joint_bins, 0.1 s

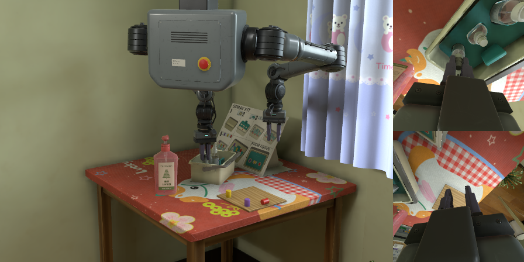R joints 77 37 -100 101 -74 -14 144, 440 -180 212, 0 0 -100, 15 -99 0, 29. L joints 83 18 -131 99 -48 -13 -157, 378 115 110, 0 0 -100, 56 -83 1, 15. Torso joints 568. Base. Camera -1818 -705 815, 90 35 -24, 37 -93 0

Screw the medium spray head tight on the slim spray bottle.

128 128 128 128 128 128 128 80 129 128 128 128 128 128 128 0 128 128 128 128
